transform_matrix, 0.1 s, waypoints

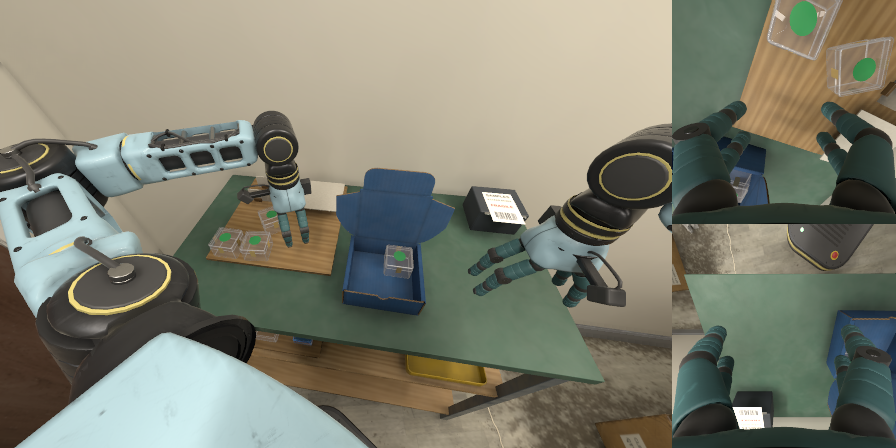R 458 -53 166, 0 0 -100, -51 86 0, 112, tips 19 -66 131, 19 66 131, -19 66 131, -19 -66 131. L 356 374 102, 5 3 -100, 57 82 6, 74, tips 19 45 131, 19 -45 131, -19 -45 131, -19 45 131. Base. Head 39 47. Camera 115 52 520, 53 43 -73, 63 -78 0
right matrix: -0.859 -0.512 -0.002 0.458 -0.512 0.859 -0.002 -0.053 0.003 -0.001 -1.000 0.166; gripper: 0.112; thumb: 0.019 -0.066 0.131; index: 0.019 0.066 0.131; middle: -0.019 0.066 0.131; ring: -0.019 -0.066 0.131
left matrix: -0.820 0.571 0.048 0.356 0.572 0.819 0.035 0.374 -0.019 0.056 -0.998 0.102; gripper: 0.074; thumb: 0.019 0.045 0.131; index: 0.019 -0.045 0.131; middle: -0.019 -0.045 0.131; ring: -0.019 0.045 0.131
base: 0.000 0.000 0.000
head: 0.681 0.815

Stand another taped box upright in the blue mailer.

right matrix: -0.861 -0.509 0.002 0.457 -0.509 0.861 0.000 -0.053 -0.002 -0.001 -1.000 0.165
left matrix: -0.864 0.502 0.027 0.365 0.503 0.864 0.026 0.413 -0.010 0.036 -0.999 0.102; gripper: 0.075; thumb: 0.019 0.046 0.131; index: 0.019 -0.046 0.131; middle: -0.019 -0.046 0.131; ring: -0.019 0.046 0.131
base: 0.000 0.001 0.000
